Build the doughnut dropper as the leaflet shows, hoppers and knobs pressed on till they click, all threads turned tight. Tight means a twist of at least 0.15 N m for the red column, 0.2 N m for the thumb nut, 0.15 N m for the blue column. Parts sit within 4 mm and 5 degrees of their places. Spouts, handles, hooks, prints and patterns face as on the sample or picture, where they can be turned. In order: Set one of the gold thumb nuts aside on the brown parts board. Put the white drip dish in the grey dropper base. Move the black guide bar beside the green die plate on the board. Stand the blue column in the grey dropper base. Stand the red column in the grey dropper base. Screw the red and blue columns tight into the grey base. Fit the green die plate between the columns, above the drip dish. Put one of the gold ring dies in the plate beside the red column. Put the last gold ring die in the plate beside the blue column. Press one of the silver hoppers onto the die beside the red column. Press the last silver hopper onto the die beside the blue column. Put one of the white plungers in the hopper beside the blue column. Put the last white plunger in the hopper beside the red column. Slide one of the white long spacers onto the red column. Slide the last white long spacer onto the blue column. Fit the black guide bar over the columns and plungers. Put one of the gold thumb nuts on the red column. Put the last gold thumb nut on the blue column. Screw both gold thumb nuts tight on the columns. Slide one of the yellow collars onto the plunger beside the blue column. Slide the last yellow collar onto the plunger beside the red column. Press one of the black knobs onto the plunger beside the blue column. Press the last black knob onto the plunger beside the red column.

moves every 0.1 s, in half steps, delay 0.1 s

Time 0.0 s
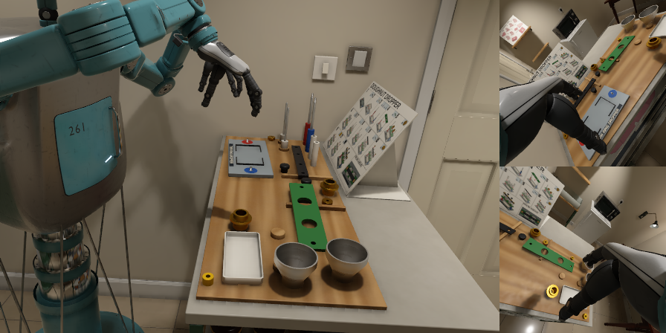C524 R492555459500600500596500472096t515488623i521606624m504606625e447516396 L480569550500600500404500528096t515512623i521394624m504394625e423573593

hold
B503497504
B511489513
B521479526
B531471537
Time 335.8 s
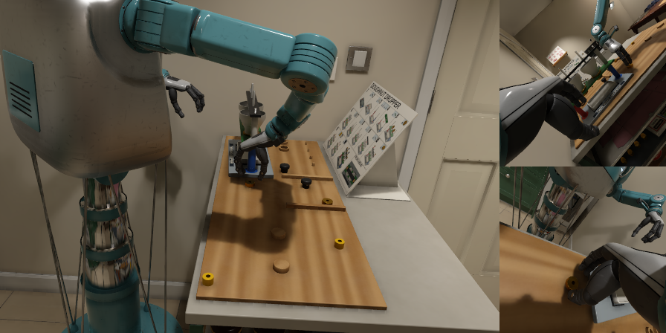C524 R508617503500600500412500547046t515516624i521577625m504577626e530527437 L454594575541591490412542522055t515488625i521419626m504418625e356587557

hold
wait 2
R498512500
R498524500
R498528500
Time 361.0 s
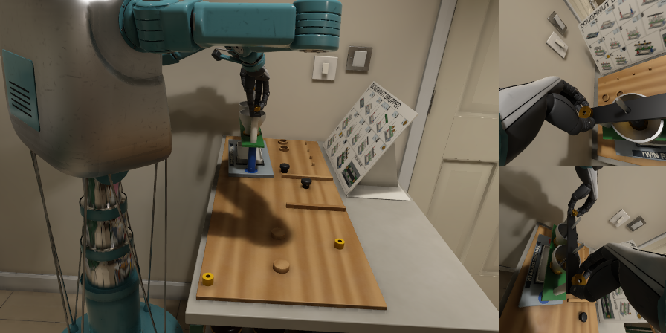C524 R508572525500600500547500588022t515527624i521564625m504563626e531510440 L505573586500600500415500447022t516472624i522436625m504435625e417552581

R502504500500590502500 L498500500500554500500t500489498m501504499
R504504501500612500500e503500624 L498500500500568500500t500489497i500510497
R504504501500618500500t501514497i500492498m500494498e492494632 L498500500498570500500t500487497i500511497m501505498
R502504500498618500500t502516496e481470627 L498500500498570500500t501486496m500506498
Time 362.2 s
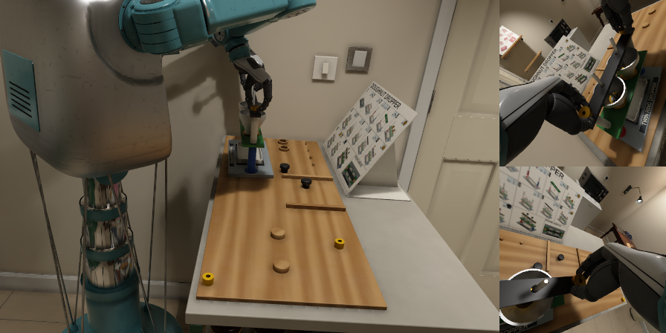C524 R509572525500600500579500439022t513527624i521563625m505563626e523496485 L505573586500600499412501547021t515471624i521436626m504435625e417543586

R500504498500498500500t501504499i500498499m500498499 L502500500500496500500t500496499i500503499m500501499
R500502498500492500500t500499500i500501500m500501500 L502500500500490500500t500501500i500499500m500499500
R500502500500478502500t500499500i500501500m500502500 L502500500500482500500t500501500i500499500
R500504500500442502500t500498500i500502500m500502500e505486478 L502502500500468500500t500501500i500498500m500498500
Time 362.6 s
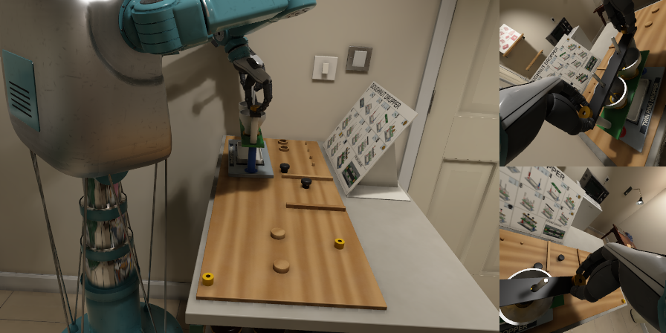C524 R509572525500600500582500442024t514525624i522564625m504564626e523496484 L505573586500600499409501543024t515473624i521435625m504434625e417544587

R500502500500406500500t500498500i500502500m500503500 L502502500500454500500t500502500i500497500m500497500
R498500500500390500500t500495500i500506500m500507500 L500500500500448500500t500505500i500493500m500494500
R498500500500388500500t500495500m500507500e521486418 L500500500500446500500t501506500i500493500
R498500502500386500500t501497500i500505501 L502500500500446500500t500503500i500496500
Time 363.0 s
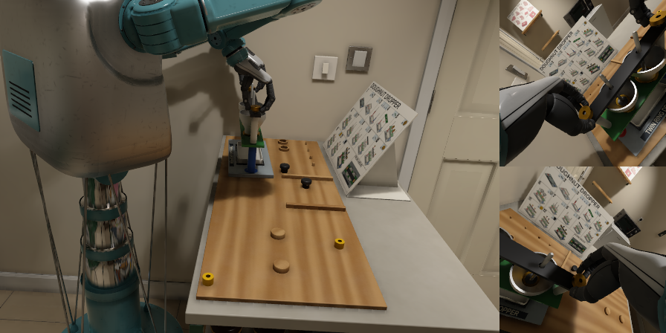C524 R509573525500600500600500496030t514522625i522567625m504567626e526494476 L505573586500600499401500515029t515475624i521431625m504431625e414547587

R498500502500386500500t501501500e525524374 L500500500500446502500i500499500
R498500500500386500500i500501500m500500499 L500500498500448502500
R500500498500388500500e503524373 L502500498500448500500i500501500
R500498498502398500500 L502500500500450500500
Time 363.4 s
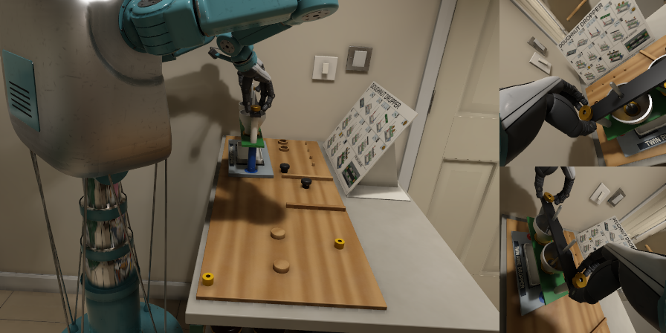C524 R508573525500600499569501572037t515521625i522572626m504572626e530496452 L505573587500600499403500476036t515479624i521427625m504428625e414550585

R500500500502408502500e488492438 L500500502500454500500
R500500500500420502500e490488468 L500500502500454500500
R502498500500432500500e496502481 L500500502500452500500
R502500500502440500500e502520488 L500500500500452502500e525490481
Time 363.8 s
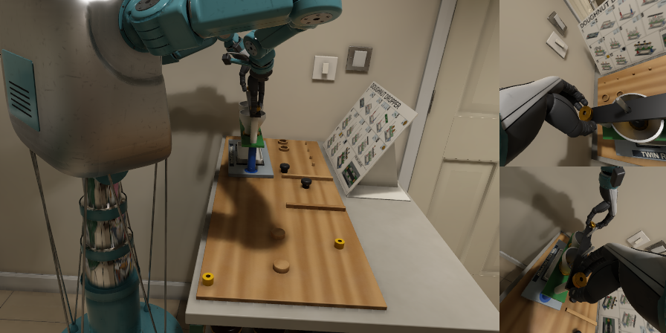C524 R508573524500600499501501600035t515521625i522571625m504572625e528497436 L505573587500600499421500439036t515479624i521428625m504428625e418551580

R502500500502442500500e505528495 L500500498500450502500e526476489
R500500500500438500500e508540503 L500502500500448500500e525466495
R500500500498432500500e511548512 L502500502502450500500e525464493
R498502498500424500500 L502500502500452500500e528464490
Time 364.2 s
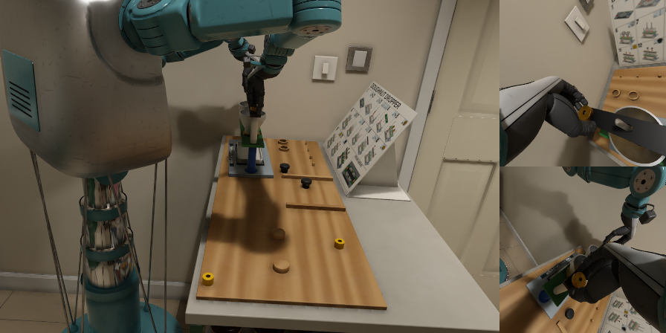C524 R508573525500600500458500591035t515521625i522571625m504572625e530505437 L505573587500600499448500414036t515479624i521428625m504428625e424545578

R498502498500408500500 L500500500500452500500e530462484
R500500500500396500500 L500498500500450500500e531460480
R500498500502390500500 L500500500500450500500e534458474
R500500498502386500500 L500502502500448502500e535456466
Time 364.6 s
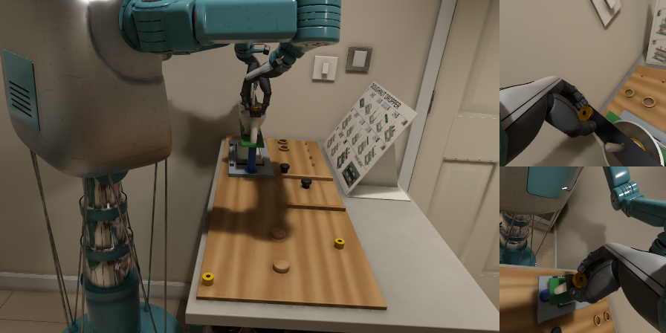C524 R508573524500600500414500552035t515521625i522571625m504572625e532508446 L505573587500600500478500402036t515479624i521428625m504428625e428539575

R500500498500386500500 L500498500500446500500e538452459
R500500498498394500500 L500498500500450500500
R502500500498432498500 L500498502500470500500e523472465
L498500500500490500500
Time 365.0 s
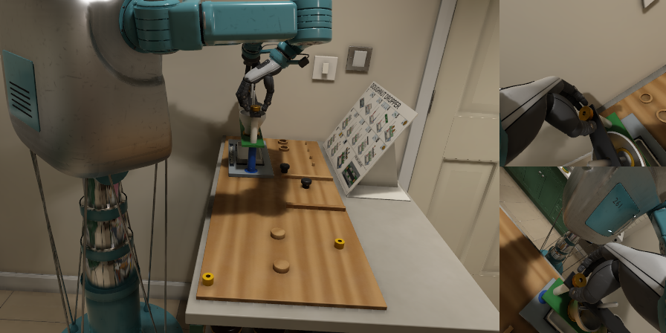C524 R508573524499600500406499467035t515521625i522571625m504572625e531510468 L505573587500600499519499402036t515479624i521428625m504428625e437528565

R500500498500496498500
hold
hold
hold
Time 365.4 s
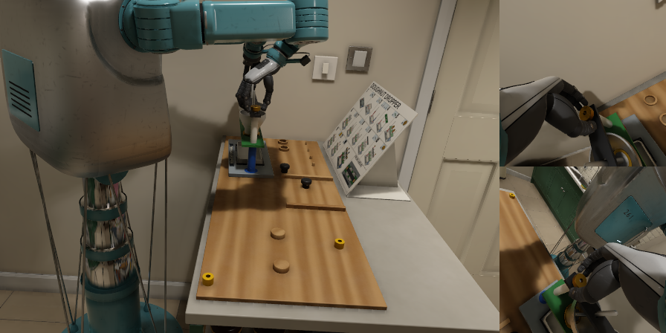C524 R508573524500600500407500462035t515521625i522571625m504572625e531509469 L505573587500600500521500402036t515479624i521428625m504428625e437528565

Rt500506500i500496500m500496500 Lt500495500i500505500m500505500
R500500500
Ri500496500m500496500 Li500505500m500505500
Rt500505500i500496500m500496500 Lt500501500i500506500m500505500
Rt500500499i500496500m500496500 Li500505500m500505500
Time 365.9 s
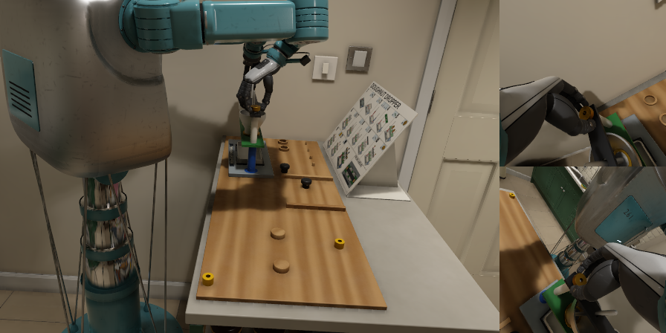C524 R508573524500600500407500462027t515526625i522568625m504568625e531509469 L505573587500600500521500402028t515475624i521433625m504432625e437528565

Ri500496500m500496500 Li500506500m500505500
Rt500499500i500495500m500501500 Li500500499m500505500
Rt500506500i499499500m500500499 Lm500505500
Rt501512498i499496499m500498499 Lt500496500i500504499m500501500
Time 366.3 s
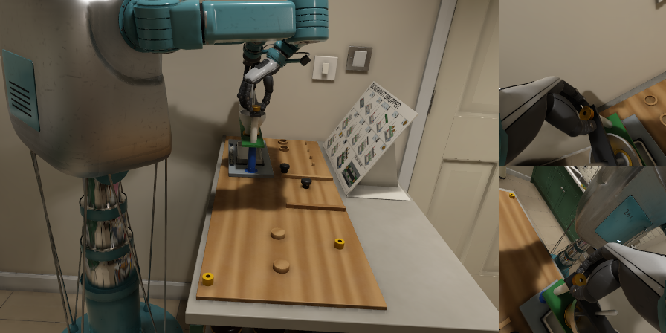C524 R508573524500600500407500462025t515525624i522564626m504565625e531509469 L505573587500600500521500402025t515477624i521436626m504438626e437528566

Rt501514497i499495498m500497499 Lt501491498i499508498m501502498
Rt501510497i500495498 Lt501487498i499511498m501504498
Rt501511497i500494498m500497499 Lt501489498i499509498
R498500502500522500500 L502500500500518500500e489500525
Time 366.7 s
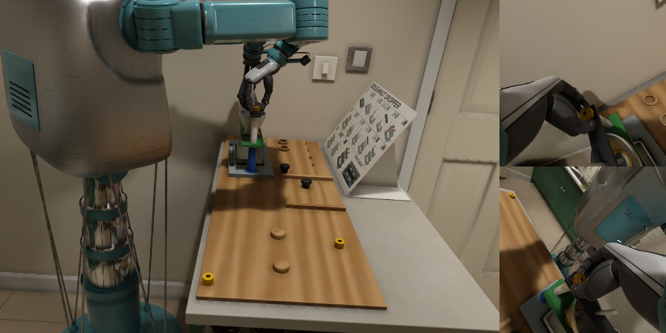C524 R509573524500600500407500462022t515528624i521564625m504566625e531509469 L505573587500600500521500402023t515475624i521437625m504438625e437528566

R498500502500562500500 L502498498500550500500t501489497i500509497m500504498e465496568
R498500502500592500500 L502500498500576498500t501487497i500510497m500505498e447484596
R498500502500604500500 L500502498500586500500t501486496i500511496e439478593
R500500502500608500500t500511497 L500500498498590502500t502485496
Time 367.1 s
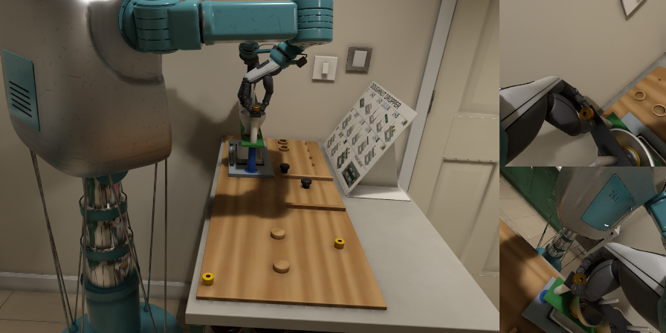C524 R508573524500600500400500501022t515528624i522564625m504566625e532509459 L505573587500600500489500401022t515475624i521438625m504438625e431527578

R500500502502608500500t500512497i499493498m500496499e494490408 L500500498498590500500
R499502504502604500500t500513497i499492498 L498500498498588500500
R501502504502594500500t501515496i499491497m500495499 L498500498498584500500
R502500502500582500500 L500502498498582500500e455500536
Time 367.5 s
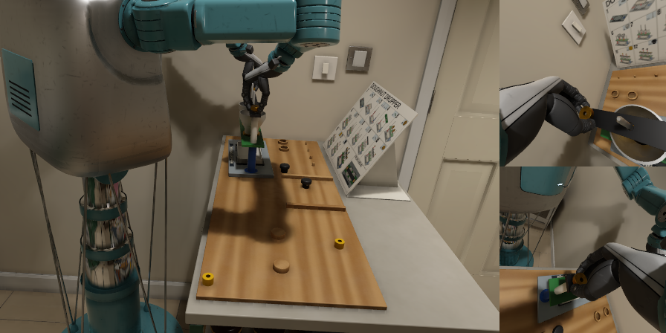C524 R508573524501600500436501577021t515528624i521564625m504565625e530506438 L505573587500600500425500434022t516474624i522437625m504438626e415526594

R502502502500574500500 L500502498500584500500
R502502502500572500500t500515496e496502481 L498500498500586500500
R502502502500572500500 L498502498498584500500
R504502503500576500500e502522502 L498502500498582500500t501487497i498513496m500506497e498506500
